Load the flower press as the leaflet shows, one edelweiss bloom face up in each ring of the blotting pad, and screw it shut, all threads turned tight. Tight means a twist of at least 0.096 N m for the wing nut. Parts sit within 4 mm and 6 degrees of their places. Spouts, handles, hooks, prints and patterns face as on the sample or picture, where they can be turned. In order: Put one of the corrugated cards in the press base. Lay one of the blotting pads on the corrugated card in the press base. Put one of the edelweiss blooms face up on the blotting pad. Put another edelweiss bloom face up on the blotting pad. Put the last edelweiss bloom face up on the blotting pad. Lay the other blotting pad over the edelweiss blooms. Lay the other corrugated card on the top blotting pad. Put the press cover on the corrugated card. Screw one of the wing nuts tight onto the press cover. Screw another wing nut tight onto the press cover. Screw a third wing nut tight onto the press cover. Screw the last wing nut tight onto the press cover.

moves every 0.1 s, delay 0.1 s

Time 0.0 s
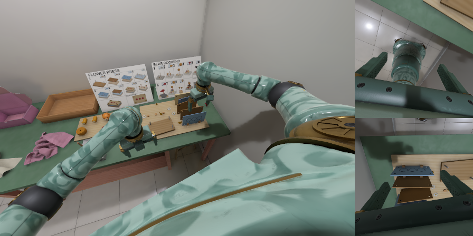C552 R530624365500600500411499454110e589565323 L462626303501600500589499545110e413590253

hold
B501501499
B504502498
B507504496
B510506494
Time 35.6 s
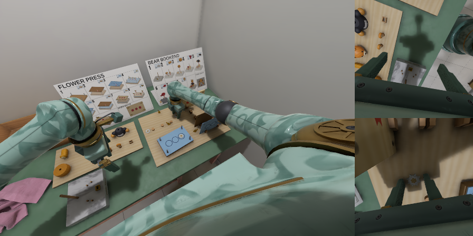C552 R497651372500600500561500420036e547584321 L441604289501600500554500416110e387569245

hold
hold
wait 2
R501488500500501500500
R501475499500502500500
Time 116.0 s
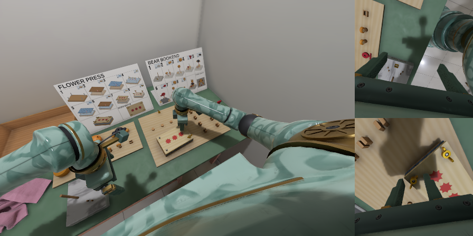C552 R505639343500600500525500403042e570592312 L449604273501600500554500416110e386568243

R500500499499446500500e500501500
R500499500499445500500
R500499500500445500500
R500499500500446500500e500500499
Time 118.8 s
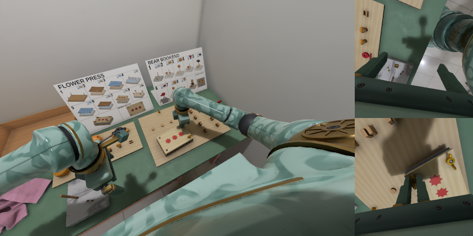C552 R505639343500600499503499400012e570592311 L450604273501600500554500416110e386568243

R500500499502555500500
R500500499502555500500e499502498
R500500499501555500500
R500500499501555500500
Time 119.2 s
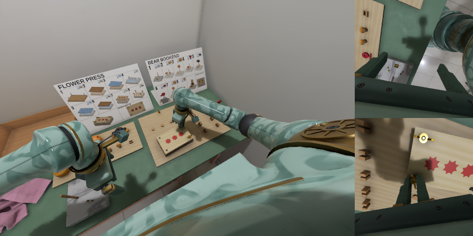C552 R505639343500600500427499431012e570592311 L449604273501600500554500416110e386568243

R500500500501555499500e499502499
R500500500501555499500
R500500500501555500500
R500500500501555500500e499502498
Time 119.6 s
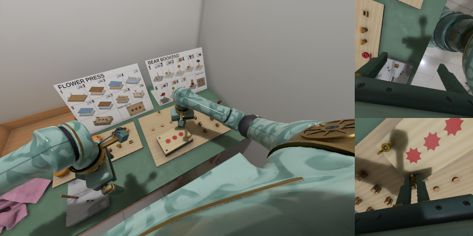C552 R505639343500600500400500507012e570592311 L449604273501600500554500416110e386568243

R500500499501553499500
R500500499501545499500
R500500500501532499500
R500500500500516500500
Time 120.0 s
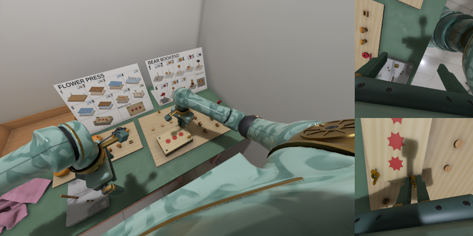C552 R505639343500600500430500571012e570593311 L449604273501600500554500416110e386568243

R500500500500505500500
hold
hold
R500500500500499500530
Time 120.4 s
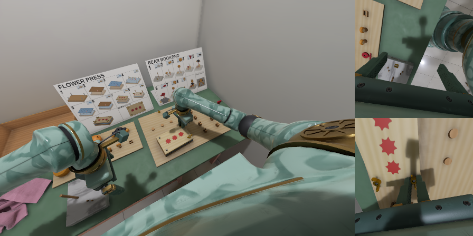C552 R505639343500600500437500577012e570593311 L449604273501600500554500416110e386568243

R500500500500497500500
R500500500500490499500
R500499499500482499500e498501499
R500499499500473500500
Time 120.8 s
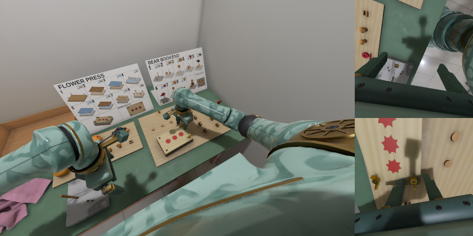C552 R505639343500600500426500567042e570593311 L450604273501600500554500416110e386568243

R500500500500465500500
R500500500500455500500
R500499500499448500500e500500500
R500499500499446500500
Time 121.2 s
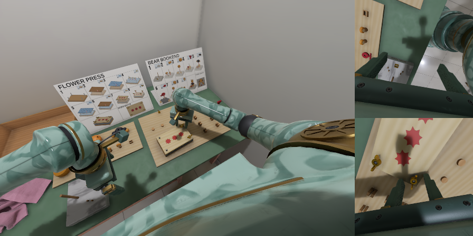C552 R505639343500600500400500508042e570593311 L449604273501600500554500416110e386568243

R500500499500446499500
R501500500500445499500e500500500
R500500500499444500500
R500500499499445500500
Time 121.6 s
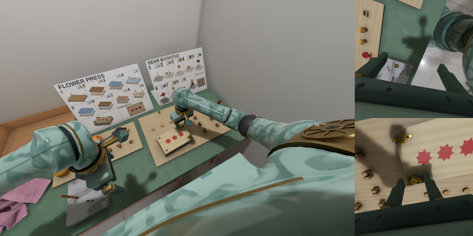C552 R505639343500600500427500432042e570592311 L450604273501600500554500416110e386568243

R500499500500445500500
R500499500500445500500e500500500
R500500500500445499500
R500500499500444499500
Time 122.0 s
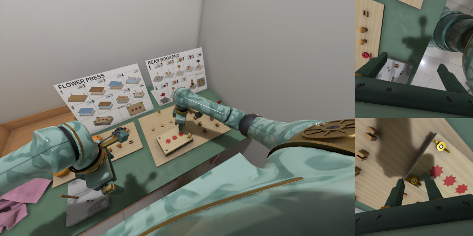C552 R505639343500600500501500400042e570592312 L449604273501600500554500416110e386568243

R501500499499447500500e500500499
R501499500499459500500
R500500500500472500500
R500500500500486500500
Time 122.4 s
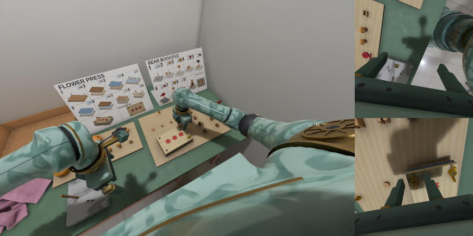C552 R505639343500600500560500420042e570592312 L449604273501600500554500416110e386569243

R500500499500496500467
R500499499501501500500
R500499500500504500500
R500499500500510500500
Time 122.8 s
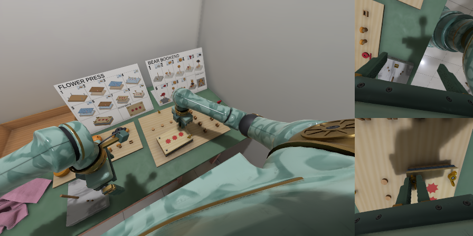C552 R505639343500600500561500421013e570592312 L449604273501600500554500416110e386569243

R500499500501518500500
R500499500500527500500
R500499500500534500490e499502499
R500499500501543500500
